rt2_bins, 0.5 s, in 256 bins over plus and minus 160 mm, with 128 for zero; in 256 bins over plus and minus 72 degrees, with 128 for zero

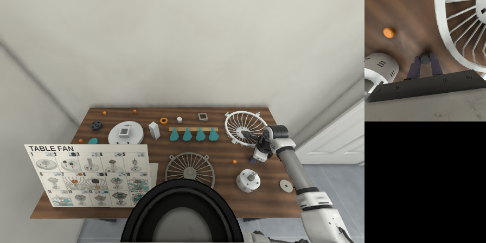R 545 -353 21, 0 0 -100, 86 -51 0, 25. Base. Head 0 52. Camera 246 0 699, 62 0 -78, 0 -100 0

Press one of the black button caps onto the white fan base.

0 147 188 177 128 129 127 255 128 128 128 128 128
